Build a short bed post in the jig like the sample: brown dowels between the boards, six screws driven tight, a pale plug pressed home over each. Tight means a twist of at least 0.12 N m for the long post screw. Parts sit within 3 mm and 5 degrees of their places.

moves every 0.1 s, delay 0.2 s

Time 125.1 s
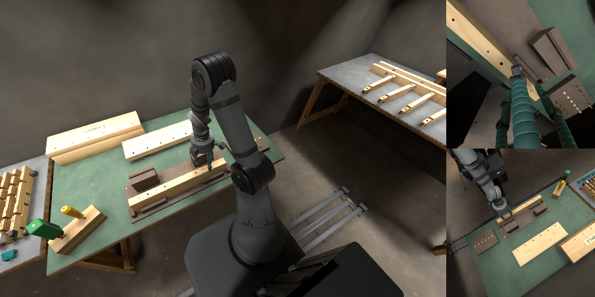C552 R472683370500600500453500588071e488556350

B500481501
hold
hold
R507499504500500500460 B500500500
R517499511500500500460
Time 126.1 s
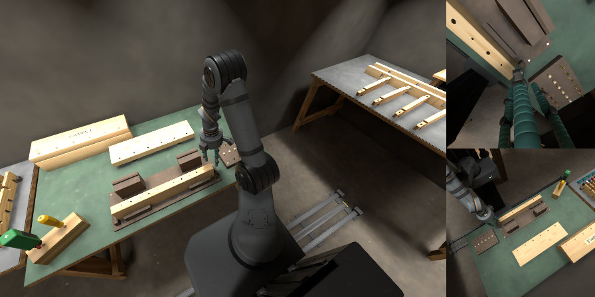C552 R483683378500600500452500588049e497557354

R538515525
R535518523
R531521520
R520522512
R509519505
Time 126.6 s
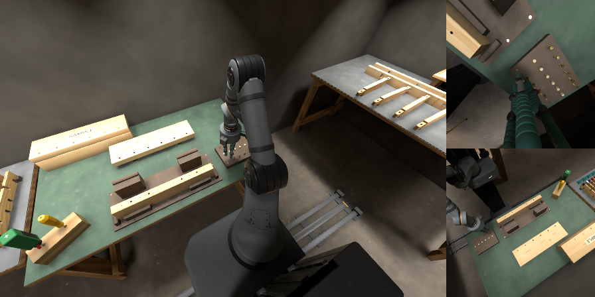C552 R504691391500600499452500588020e511565366

R501510501
R499503500
hold
hold
R501501501
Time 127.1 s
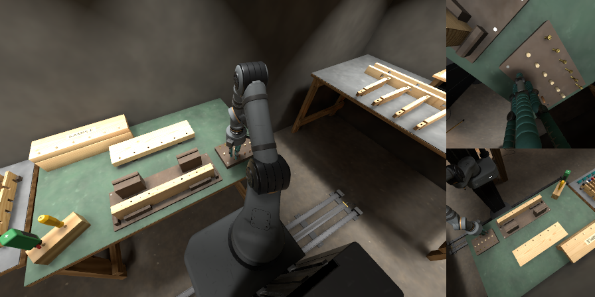C552 R510699395500600500452500588020e515571371

R501504501
R501509501
R501512501
R500509500
R500504500
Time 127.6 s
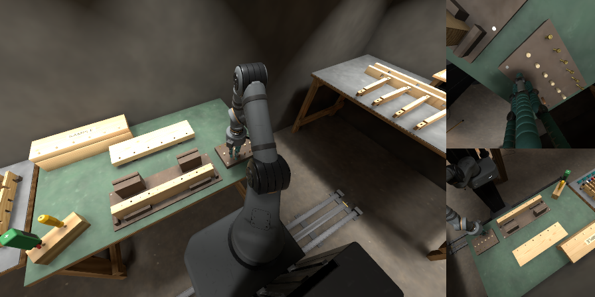C552 R510701395500600500452500588020e515573373

hold
hold
R500500500500500500480
hold
hold
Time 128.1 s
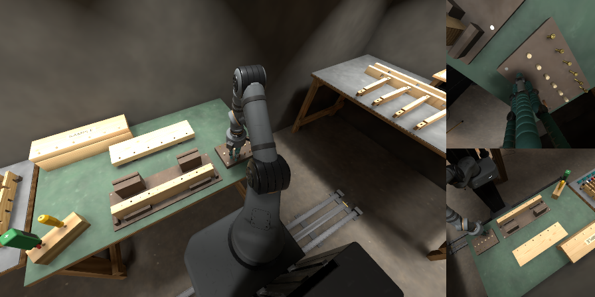C552 R510703395500600500452500588020e514575374

hold
hold
hold
hold
hold
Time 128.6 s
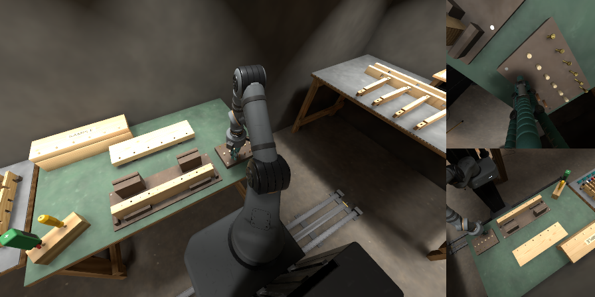C552 R510703395500600500452500588007e514575374

hold
hold
R500487500
R498474499
R491468494
